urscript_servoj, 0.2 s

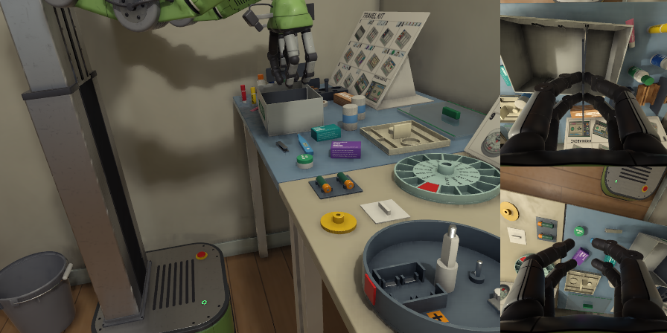R joints 22 -27 83 57 119 149 -6, 434 -340 997, 0 0 -100, -22 97 0, 24, tips 18 -20 147, 18 20 147, -18 20 147, -18 -19 146. L joints -21 1 57 51 52 -138 -18, 517 31 958, 1 1 -100, 3 100 1, 0, tips 18 6 146, 18 -8 146, -18 -7 146, -18 7 145. Torso joints 790. Base. Camera 246 -1069 1147, 10 91 -41, 98 -16 -11
servoj([0.3857, -0.4665, 1.4473, 0.9948, 2.0851, 2.5973, -0.0998]) # right
rq_move(206) # right
set_thumb([0.018, -0.020, 0.147]) # right
set_index([0.018, 0.020, 0.147]) # right
set_middle([-0.018, 0.020, 0.147]) # right
set_ring([-0.018, -0.019, 0.146]) # right
servoj([-0.3716, 0.0128, 0.9888, 0.8911, 0.9054, -2.4124, -0.3170]) # left
rq_move(255) # left
set_thumb([0.018, 0.006, 0.146]) # left
set_index([0.018, -0.008, 0.146]) # left
set_middle([-0.018, -0.007, 0.146]) # left
set_ring([-0.018, 0.007, 0.145]) # left
set_torso([0.790])
set_base([0.000, 0.000, 0.0000])

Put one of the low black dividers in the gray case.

servoj([0.3856, -0.4670, 1.4493, 0.9941, 2.0842, 2.5991, -0.1009]) # right
rq_move(205) # right
set_thumb([0.018, -0.021, 0.146]) # right
set_ring([-0.018, -0.020, 0.146]) # right
servoj([-0.4642, -0.0019, 0.9859, 0.8974, 0.9035, -2.3927, -0.2695]) # left
set_thumb([0.018, -0.008, 0.139]) # left
set_index([0.018, 0.012, 0.136]) # left
set_middle([-0.018, 0.011, 0.136]) # left
set_ring([-0.018, -0.011, 0.137]) # left
set_base([0.000, 0.000, -0.0002])
